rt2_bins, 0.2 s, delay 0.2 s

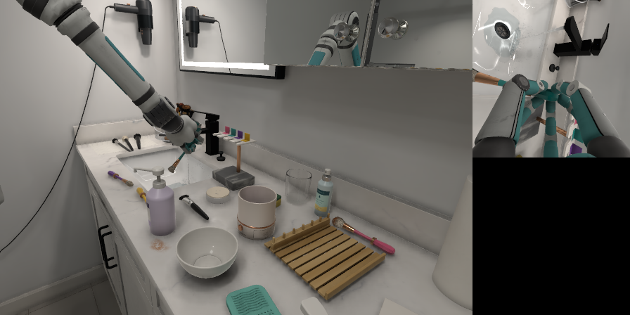R 646 -328 149, 83 3 -55, 28 -88 38, 22, tips 0 -23 145, 13 -5 146, 11 15 143, -10 12 146, -21 -5 145. Base. Camera -173 -737 415, 90 27 -34, 29 -96 2

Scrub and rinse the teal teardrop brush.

0 169 132 112 156 108 105 244 128 129 128 128 128 128 128 128 128 128 128 128 128 128 128 128 128 128
